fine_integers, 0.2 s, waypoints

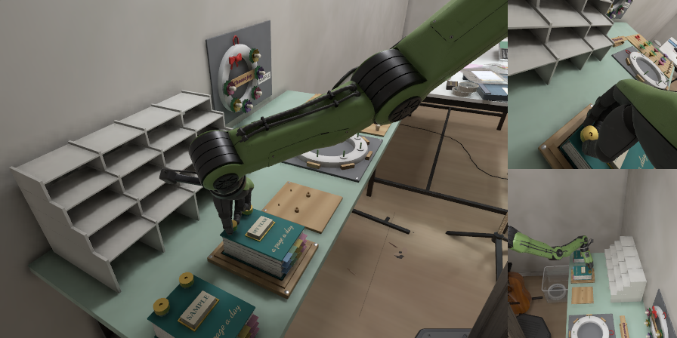R 430 -540 81, 8 2 -100, -81 -58 -8, 16, tips 13 31 124, 24 62 125, 7 63 125, -10 43 56. Base. Camera 719 -131 518, -56 -64 -53, -73 68 -5
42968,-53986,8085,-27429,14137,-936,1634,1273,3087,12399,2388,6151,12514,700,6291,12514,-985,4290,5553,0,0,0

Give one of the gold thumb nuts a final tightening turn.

42950,-54012,8108,-28435,11867,-860,183,1432,3580,12252,2337,5999,12413,648,6086,12413,-982,4275,5578,-3,0,3
